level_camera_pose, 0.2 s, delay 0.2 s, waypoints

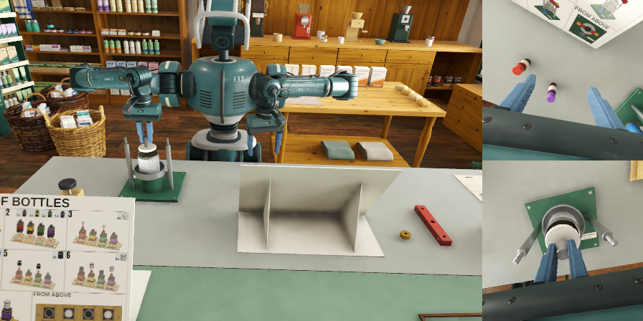R -302 478 1022, 1 100 0, -100 1 1, 17. L 88 490 982, 0 100 -1, -97 0 -23, 79. Base. Camera 688, 1 47 88, 100 -3 0
R424620505501600500400501501017 L522623496500600499403500477079 B500500500

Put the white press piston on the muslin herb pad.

R424626505500600500400500501000
